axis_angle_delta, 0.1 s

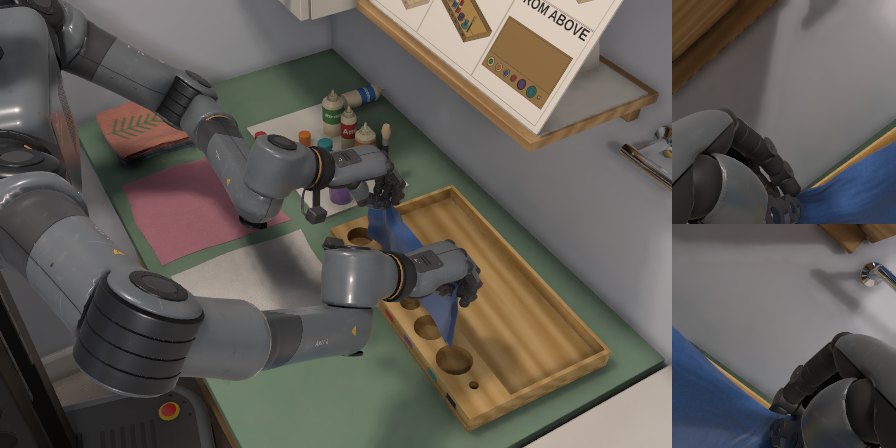R 614 -259 153, 39 9 -92, 90 19 40, 0, tips 18 47 120, 24 58 125, 6 57 124, -13 51 121. L 575 -76 177, 41 9 -91, -89 -18 -42, 0, tips 19 -45 121, 25 -60 123, 6 -50 126, -13 -49 121. Camera 261 -930 991, 19 70 -69, 96 -27 -1

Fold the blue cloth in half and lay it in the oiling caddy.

right position: 0.0 0.0 0.0; thumb: 0.4 2.4 -1.3; index: -0.2 -2.4 -1.1; middle: 0.0 -0.9 -0.4; ring: 0.0 0.0 0.0
left position: 0.0 0.1 0.0; rotation: -0.11 0.76 0.64 0.1; thumb: 0.3 -2.7 -1.5; index: -0.1 1.6 -0.6; middle: 0.0 1.3 -0.7; ring: 0.0 0.0 0.0
